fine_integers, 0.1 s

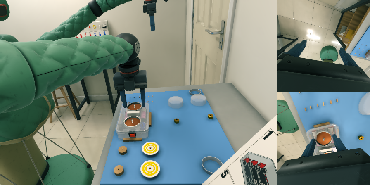R 663 -161 68, 0 0 -100, 100 -2 0, 58. L 762 339 258, 0 0 -100, 0 -100 0, 110. Base. Camera 738 -693 402, -9 87 -48, 99 4 -11
66288,-16130,6757,-22474,-21940,-22,5775,76228,33919,25845,31407,-7,-23,11000,0,0,0

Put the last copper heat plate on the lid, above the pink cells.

66278,-16175,6931,-22483,-21945,-31,6275,76244,33924,25830,31418,-6,-23,11000,2,5,-2
